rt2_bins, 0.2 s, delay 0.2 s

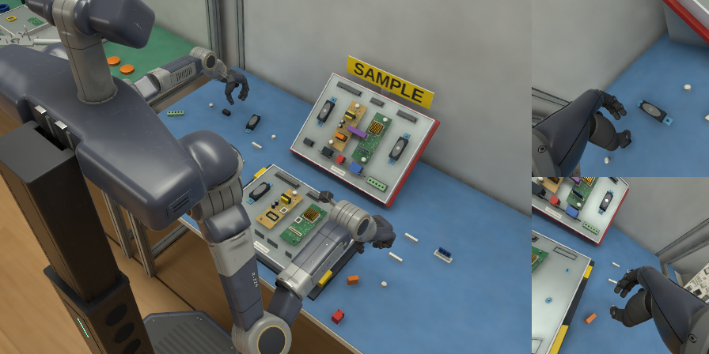R 417 -403 953, 0 0 -100, 98 -21 0, 25, tips 15 27 124, 24 67 125, 6 67 125, -10 40 66, -21 39 59. L 687 305 898, 0 0 -100, -99 12 -1, 28, tips 15 -26 124, 24 -68 126, 7 -68 125, -10 -40 66, -21 -39 60. Base. Camera -307 -677 1978, 52 44 -73, 65 -76 1

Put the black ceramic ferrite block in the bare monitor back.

0 128 128 128 128 128 128 188 128 128 128 128 128 128 128 128 128 128 128 128 128 128 128 126 139 110 128 130 137 181 128 128 128 128 128 128 128 128 128 128 128 128 128 128 128 128 128 128
